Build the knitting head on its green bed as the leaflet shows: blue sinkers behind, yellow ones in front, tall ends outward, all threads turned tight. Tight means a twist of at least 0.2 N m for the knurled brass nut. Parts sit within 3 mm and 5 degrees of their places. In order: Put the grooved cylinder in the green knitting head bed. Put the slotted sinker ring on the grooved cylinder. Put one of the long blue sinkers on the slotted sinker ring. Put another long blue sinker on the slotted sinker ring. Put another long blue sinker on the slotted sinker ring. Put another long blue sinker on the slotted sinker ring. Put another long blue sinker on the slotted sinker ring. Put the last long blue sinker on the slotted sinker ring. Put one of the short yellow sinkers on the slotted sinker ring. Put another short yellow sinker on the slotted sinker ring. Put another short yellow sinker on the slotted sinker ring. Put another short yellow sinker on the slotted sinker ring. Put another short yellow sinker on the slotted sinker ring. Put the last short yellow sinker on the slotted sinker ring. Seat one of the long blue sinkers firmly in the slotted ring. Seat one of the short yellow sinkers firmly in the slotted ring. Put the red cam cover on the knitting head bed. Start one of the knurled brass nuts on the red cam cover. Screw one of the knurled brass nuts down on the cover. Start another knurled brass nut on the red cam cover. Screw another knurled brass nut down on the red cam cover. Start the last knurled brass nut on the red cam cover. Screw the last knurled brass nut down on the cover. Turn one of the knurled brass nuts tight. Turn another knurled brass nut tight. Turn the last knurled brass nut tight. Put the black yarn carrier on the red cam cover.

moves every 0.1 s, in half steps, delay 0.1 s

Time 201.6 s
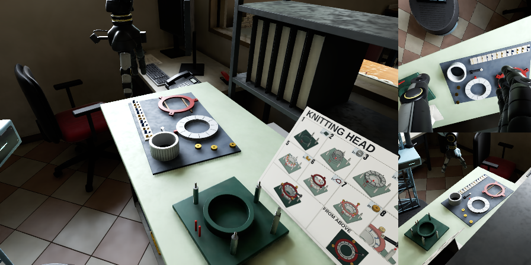C535 R444583451500600500492500600152t500408676i530590678m500590678r470590678e390452369

hold
B504500506
B514500520
B527501538
R501502503 B537502551
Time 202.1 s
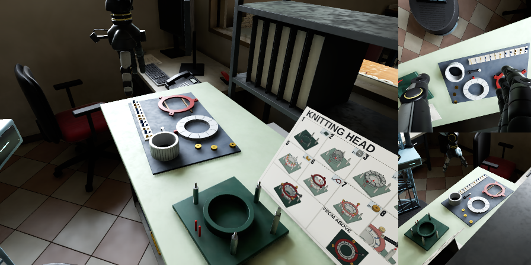C535 R443582455500600500489500599152t500408676i530590678m500590678r470590678e391452370

R499502504 B540502554
B536502548
B526501535
R499498497 B513500517
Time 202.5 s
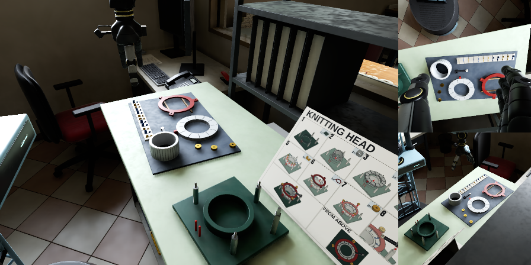C535 R440583473500600500474500597152t500408676i530590678m500590678r470590678e401452381

R502498496
hold
hold
hold
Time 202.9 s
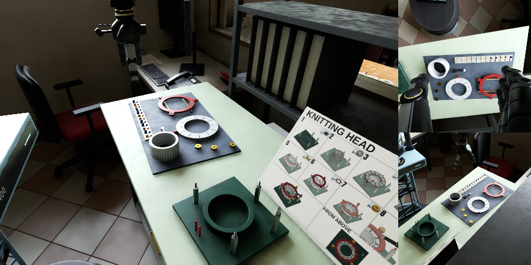C535 R440583474500600500473500596152t500408676i530590678m500590678r470590678e403452384

hold
R499498497
hold
hold
R500500500
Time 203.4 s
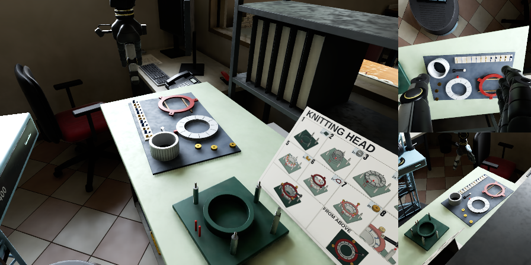C535 R440583474500600500473500596152t500408676i530590678m500590678r470590678e403452383

hold
R507510492500498500500t500503500i500497500m500497500r500497500
R519530478500492500500t500507500i500493500m500493500r500493500
R534558457500486500500t500510500i500490500m500490500r500490500
R549582443500480500500t500506500i500499500m500499500r500499500
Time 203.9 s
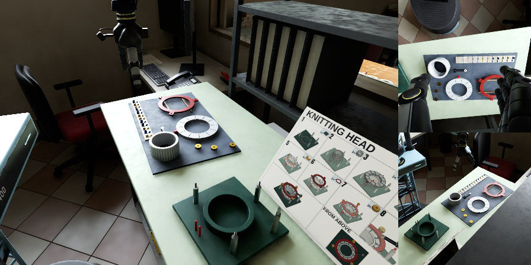C535 R443587472500600500470500595149t500412677i530585679m500585679r470585679e404452383

R558594431500476500500t500506502i500498501m500498501r500498501
R561600429500474500500t500497500i500500499m500500499r500500499
R562602427501474498500t500501499i500496499m500496499r500496499
R561602429501476498500t500502498i500497499m500497499r500497499
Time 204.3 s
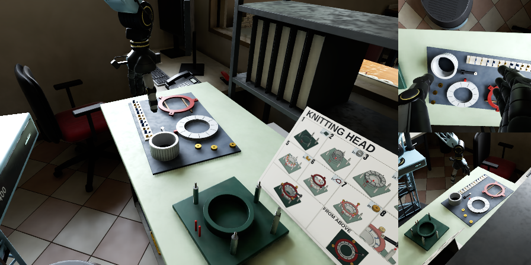C535 R454606458499600500454500589142t500416677i530581679m500581679r470581679e414456383

R558596431500476500500t500503499i500497500m500497500r500497500
R552586437500478500500t500504501i500496501m500496501r500496501
R539570453501484498500t500514503i500491502m500491502r500491502
R522552471501490498500t500501500i500499500m500499500r500499500
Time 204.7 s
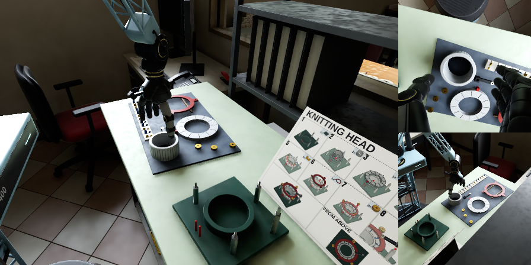C535 R466625444499600500440500580135t500420676i530577678m500577678r470578678e429464383

R509532487t500505501i500498500m500498500r500498500
R503516495t500494498i500504499m500504499r500504499
hold
hold
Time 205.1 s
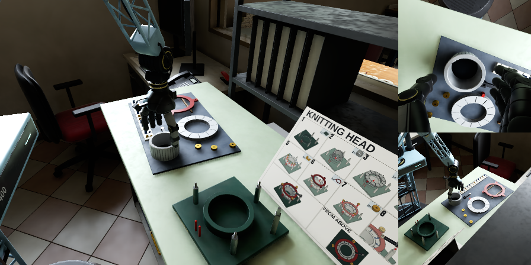C535 R468631442500600500438500578130t500423677i530576679m500576679r470576679e434468384

R500498500
hold
R500502500
R502516501
R502532501
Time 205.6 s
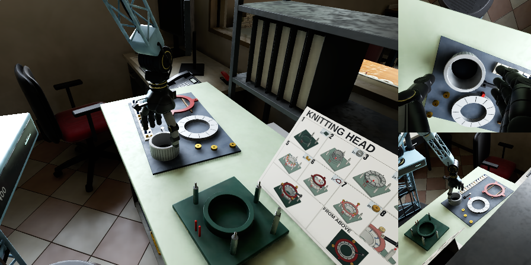C535 R468632442500600500438500578134t500420676i530577678m500577678r470577678e434468384

R502540501
R499538502
R500532500
R498528499
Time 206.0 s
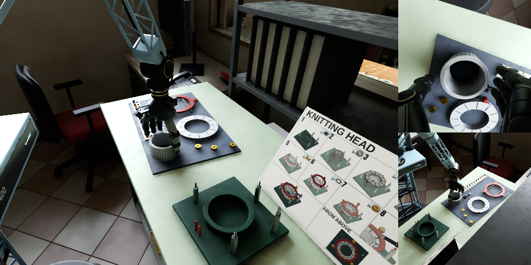C535 R468639442500600500438500578134t500420676i530577678m500577678r470577678e437472387

R500516500
hold
hold
Rt500504500i500499500m500499500r500499500
Rt500507500i500496500m500496500r500496500
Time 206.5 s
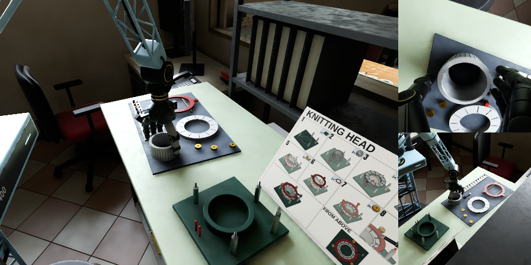C535 R468642442500600500438500578134t500420676i530577678m500577678r470577678e439474390

hold
Ri500496500m500496500r500496500
Ri500496500m500496500r500496500
Ri500496500m500496500r500496500
Rt500502500i500496500m500496500r500496500
Rt500502500i500495500m500495500r500495500
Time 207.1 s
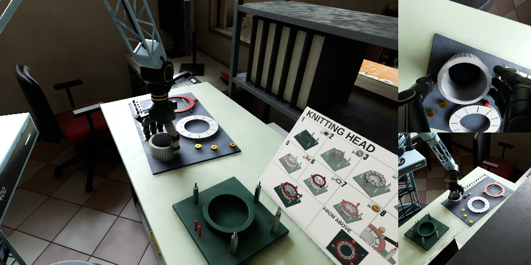C535 R468642442500600500438500578121t500427676i530571678m500571678r470571678e439474390

Rt500503500i500495500m500495500r500495500
Rt500503500i500495500m500495500r500495500
Rt500503500i500495500m500495500r500495500
Rt500503500i500495500m500495500r500495500
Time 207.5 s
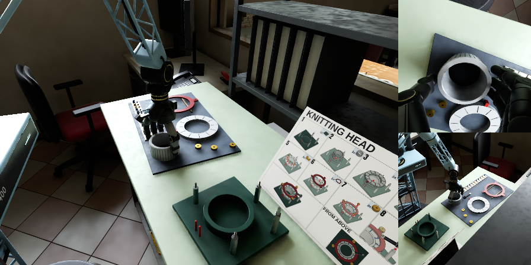C535 R468642442500600500438500578113t500430676i530565678m500566678r470565678e439474390

Rt500504500i500495500m500501500r500495500
Rt500499500i500495500m500501500r500495500
Rt500499500i500495500r500495500
Ri500495500r500495500
